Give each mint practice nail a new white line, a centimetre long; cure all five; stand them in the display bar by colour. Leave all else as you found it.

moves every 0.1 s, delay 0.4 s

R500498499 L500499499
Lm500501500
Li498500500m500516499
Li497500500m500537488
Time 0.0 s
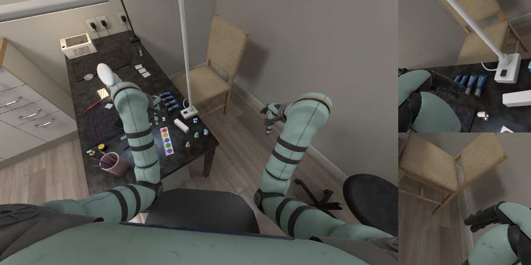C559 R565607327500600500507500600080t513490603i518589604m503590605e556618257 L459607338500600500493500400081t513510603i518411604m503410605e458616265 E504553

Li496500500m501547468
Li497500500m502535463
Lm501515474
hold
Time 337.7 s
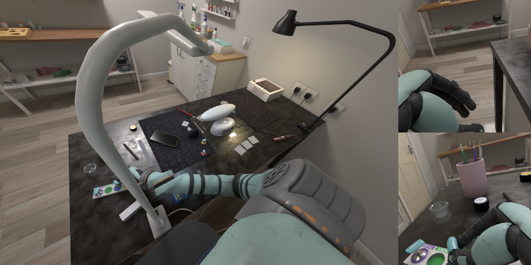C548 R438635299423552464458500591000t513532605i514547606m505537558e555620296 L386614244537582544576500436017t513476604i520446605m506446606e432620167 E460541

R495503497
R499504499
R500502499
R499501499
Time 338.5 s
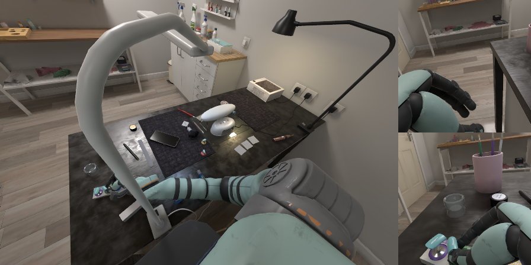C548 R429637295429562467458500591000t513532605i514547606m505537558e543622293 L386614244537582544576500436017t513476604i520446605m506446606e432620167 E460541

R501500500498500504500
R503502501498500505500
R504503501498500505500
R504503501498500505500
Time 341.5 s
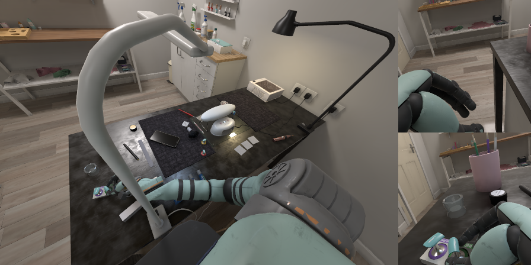C548 R430639295423552464458499591009t513524604i513555606m505537562e548622292 L386615244537582544576500436017t513476604i520446605m506446606e432620167 E460541

R509493503
R503497501
hold
hold
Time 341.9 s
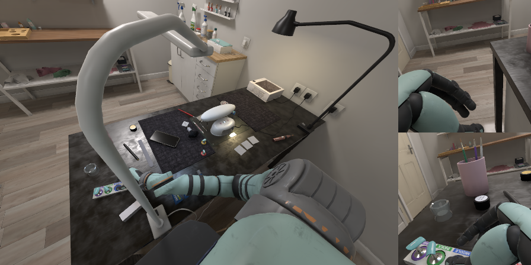C548 R437636299423552464458499591009t513524604i513555606m505537562e556620296 L386615244537582544576500436017t513476604i520446605m506446606e432620167 E460541

R511494505500504501500t500502500i500498500
R523489512500508501500t500503500i500495499
R533488518500511502500t500501500i500499500
R540490522500513502500e533499481
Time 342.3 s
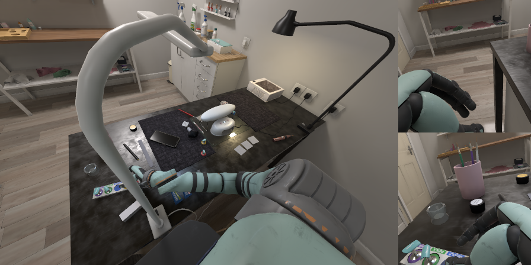C548 R440634300423552464458499591009t513524604i513555606m505537562e558619297 L386615244537582544576500436017t513476604i520446605m506446606e432620167 E460541

R544493524501515502500e534498478
R545496525501516503500e533497473
R545499525501516503500e530496470
R545499525501516502500e527495469
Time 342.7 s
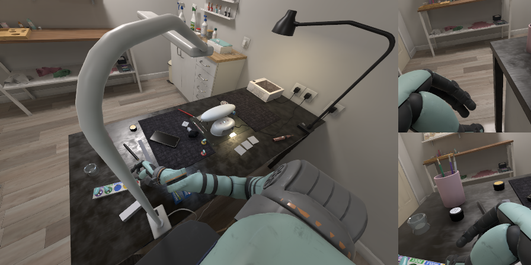C548 R451630307418550474469499595006t513526604i513552605m505537562e566620293 L386615244537582544576500436017t513476604i520446605m506446606e432620167 E460541

R545500525501517502500e523495469
R544500525501517503500
R545500525501516502500
R545499525501516502500e513494471
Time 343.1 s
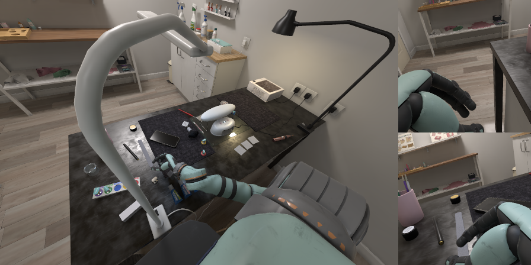C548 R470629319412548494492497600007t513525604i513553606m505537562e581618282 L386614244537582544576500436017t513476604i520446605m506446606e432620167 E460541

R544500525501517502500e509495473
R544500525501517503500e505497474
R544500525501516503500e502498476
R544500525501517502500e499500479
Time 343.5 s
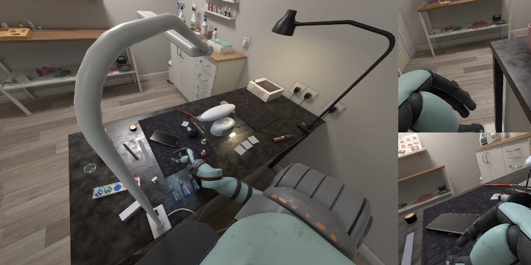C548 R490629331412545516516496599007t513525604i513553606m505537562e590615270 L386614244537582544576500436017t513476604i520446605m506446606e432620167 E460541

R545499525501517502500e497501483
R545500525501517502500e496502486
R544500525501517502500e493503489
R544499525501516502500e492504492
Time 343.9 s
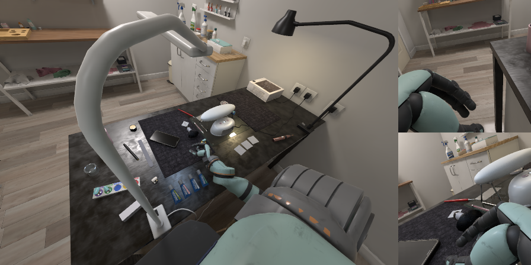C548 R509629343417542537539497592007t513525604i513553606m505537562e594613260 L386615244537582544576500436017t513476604i520446605m506446606e432620168 E460541

R544500525501516502500e491505496
R543501525501517502500e490507500
R543503526501517502500e488508503
R543506525501516502500e486509505
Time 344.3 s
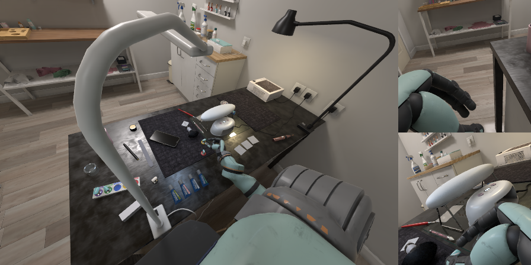C548 R529629354427539556560497580007t513525604i513553606m505537562e593612254 L386614244537582544576500436017t513476604i520446605m506446606e431620167 E460541

R538510522501515502500e485509506
R532513518500513502500e480512505
R523512513500509501500e477512502
R515509508500506501500
